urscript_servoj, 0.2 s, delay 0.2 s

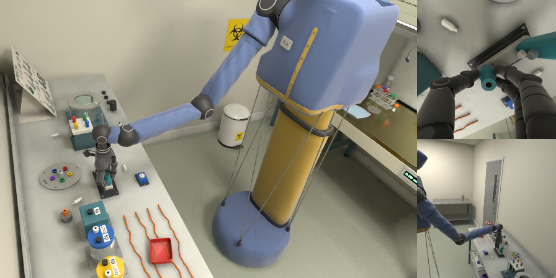R joints 34 0 -10 64 30 -100 114, 927 -200 76, -1 -2 -100, -70 -71 2, 25, tips 0 -24 176, 15 23 178, -15 24 178. Torso joints 927. Base. Camera 1231 767 1137, -52 -58 -62, -81 57 14
servoj([0.6002, -0.0008, -0.1832, 1.1129, 0.5188, -1.7370, 1.9895])
rq_move(213)
set_thumb([0.000, -0.024, 0.176])
set_index([0.015, 0.023, 0.178])
set_middle([-0.015, 0.024, 0.178])
set_torso([0.927])
set_base([0.000, 0.000, 0.0000])

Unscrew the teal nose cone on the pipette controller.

servoj([0.5663, -0.0085, -0.0953, 1.1665, 0.1395, -1.7279, 1.4531])
rq_move(238)
set_thumb([0.000, -0.004, 0.168])
set_index([0.015, 0.009, 0.172])
set_middle([-0.015, 0.007, 0.172])
set_base([0.000, 0.000, -0.0004])
